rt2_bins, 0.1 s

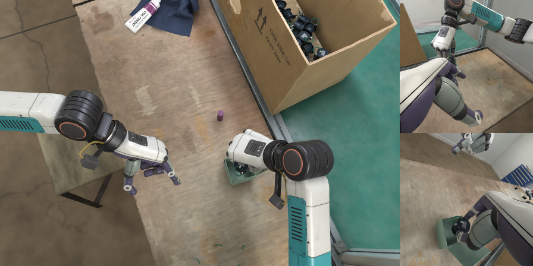R 598 -212 85, 0 0 -100, 7 100 0, 8, tips 15 25 121, 15 65 123, 7 33 70, -8 29 65, -17 31 56. L 462 -66 152, -51 -33 -80, -61 79 6, 50, tips 15 0 122, 16 -94 121, 6 -36 86, -9 -31 78, -18 -32 70. Camera 394 -209 914, 27 13 -95, 42 -91 -1

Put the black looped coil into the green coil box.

0 128 128 120 128 128 128 255 128 128 128 128 128 128 128 128 128 128 128 128 128 128 128 128 128 128 128 128 128 117 128 128 128 128 128 128 128 128 128 128 128 128 128 128 128
